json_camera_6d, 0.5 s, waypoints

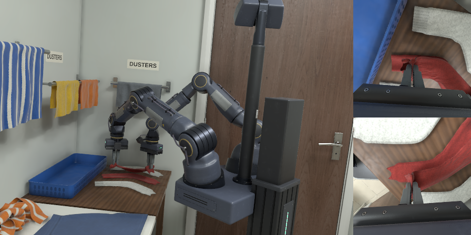R -134 247 1668, -9 99 13, -81 -15 57, 3. L -313 230 1690, -8 99 14, 94 3 33, 4. Base. Camera 552, 8 -99 -13
{"right": {"position": [-0.134, 0.247, 1.668], "rotation": [-0.578, 0.055, -0.814, -0.811, -0.146, 0.567], "gripper": 0.003}, "left": {"position": [-0.313, 0.230, 1.690], "rotation": [-0.321, -0.156, 0.934, 0.944, 0.030, 0.329], "gripper": 0.004}, "base": [0.000, 0.000, 0.000]}

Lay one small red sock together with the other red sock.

{"right": {"position": [-0.138, 0.284, 1.666], "rotation": [-0.577, 0.053, -0.815, -0.811, -0.147, 0.566], "gripper": 0.001}, "left": {"position": [-0.316, 0.267, 1.688], "rotation": [-0.321, -0.158, 0.934, 0.944, 0.031, 0.329], "gripper": 0.006}, "base": [0.000, 0.000, 0.000]}
